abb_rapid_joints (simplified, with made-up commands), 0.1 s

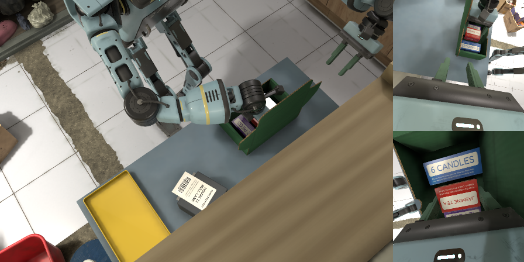R joints 105 21 -82 80 83 -77 -27, 578 -45 828, 3 26 -97, 99 -10 1, 83. L joints 117 19 -65 35 109 -96 -77, 675 164 1003, -9 -63 -77, -99 12 2, 39. Torso joints 377. Base. Camera 862 -525 1914, -33 25 -91, 69 72 -6
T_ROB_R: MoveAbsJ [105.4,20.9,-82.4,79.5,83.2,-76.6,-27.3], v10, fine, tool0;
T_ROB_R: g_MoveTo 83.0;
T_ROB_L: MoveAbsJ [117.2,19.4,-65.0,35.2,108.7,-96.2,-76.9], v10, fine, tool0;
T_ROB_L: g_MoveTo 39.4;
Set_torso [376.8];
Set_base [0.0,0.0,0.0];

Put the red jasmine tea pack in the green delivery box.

T_ROB_R: MoveAbsJ [104.4,20.8,-82.7,79.1,82.5,-75.8,-27.7], v80, fine, tool0;
T_ROB_R: g_MoveTo 74.8;
Set_base [0.0,-0.1,0.0];
